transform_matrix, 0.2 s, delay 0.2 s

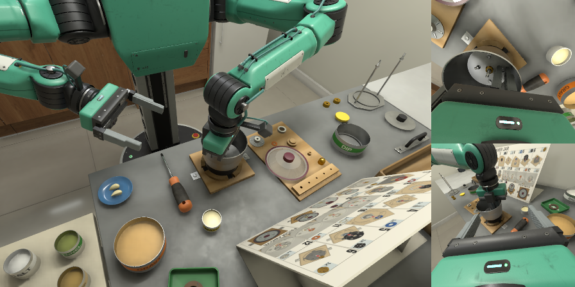R 507 -168 183, 63 73 -26, 76 -65 0, 110. L 582 -20 63, 0 0 -100, 60 -80 0, 7. Base. Camera 906 -230 550, -58 35 -74, 46 89 6
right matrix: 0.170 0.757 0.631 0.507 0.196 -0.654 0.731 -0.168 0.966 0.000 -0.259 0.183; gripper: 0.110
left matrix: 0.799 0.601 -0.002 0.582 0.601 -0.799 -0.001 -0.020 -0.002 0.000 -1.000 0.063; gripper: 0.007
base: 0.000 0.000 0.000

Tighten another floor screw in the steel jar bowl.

right matrix: 0.170 0.757 0.631 0.507 0.197 -0.653 0.731 -0.168 0.966 0.000 -0.260 0.183
left matrix: 0.963 -0.269 0.003 0.582 -0.269 -0.963 -0.001 -0.019 0.003 0.000 -1.000 0.062; gripper: 0.000
